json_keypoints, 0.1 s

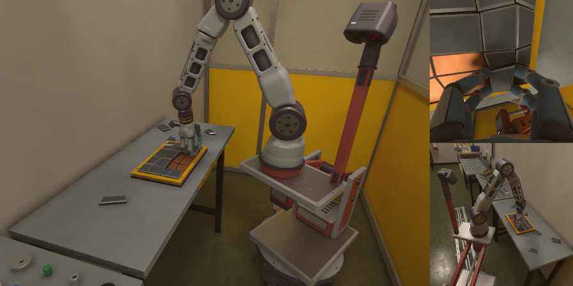R 474 -339 37, -22 -5 -97, -85 -48 22, 38, tips 18 -26 146, 18 28 146, -18 25 146, -18 -25 146. Base. Camera 1051 476 546, -59 -68 -43, -76 65 2
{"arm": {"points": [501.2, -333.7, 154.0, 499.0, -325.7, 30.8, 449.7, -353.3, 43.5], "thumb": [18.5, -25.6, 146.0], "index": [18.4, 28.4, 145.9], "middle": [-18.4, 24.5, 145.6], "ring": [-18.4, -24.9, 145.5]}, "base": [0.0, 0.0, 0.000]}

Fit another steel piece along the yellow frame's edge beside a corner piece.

{"arm": {"points": [501.2, -333.6, 153.3, 492.7, -329.2, 31.7, 456.0, -349.7, 41.2], "thumb": [18.5, -16.7, 143.0], "index": [18.4, 15.0, 142.5], "middle": [-18.4, 15.7, 142.9], "ring": [-18.4, -15.7, 142.8]}}
